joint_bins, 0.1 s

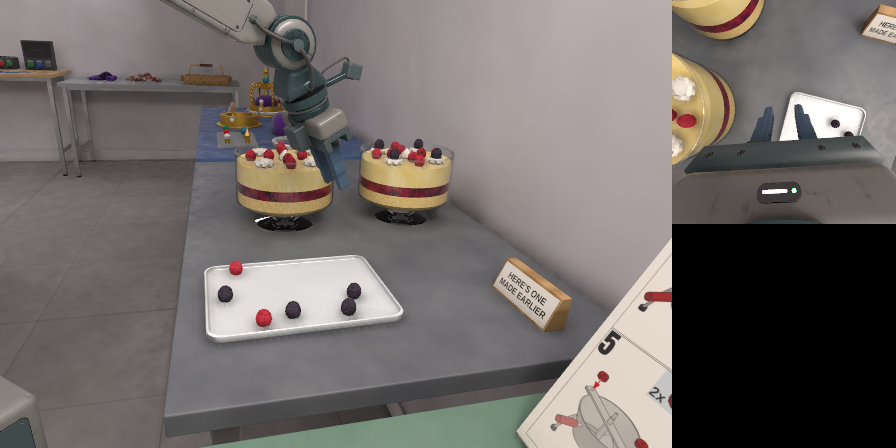R joints 16 23 -14 94 9 39 -5, 601 -272 153, 38 -19 -90, -47 -88 -1, 30. Torso joints 467. Base. Camera -53 -604 360, 83 42 -37, 46 -89 4

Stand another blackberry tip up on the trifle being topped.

132 128 125 137 129 119 128 69 128 128 128 128
